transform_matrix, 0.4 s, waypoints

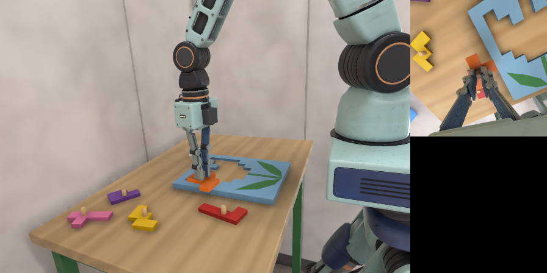R 394 83 915, 0 0 -100, -24 -97 0, 12. Base. Camera 80 633 1196, 46 -84 -29, -89 -45 -8
matrix: 0.971 -0.240 0.001 0.394 -0.240 -0.971 0.002 0.083 0.000 -0.002 -1.000 0.915; gripper: 0.012
base: 0.000 0.000 0.000

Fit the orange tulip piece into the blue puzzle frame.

matrix: 0.641 -0.767 0.002 0.398 -0.767 -0.641 -0.001 0.035 0.002 -0.001 -1.000 0.915; gripper: 0.007
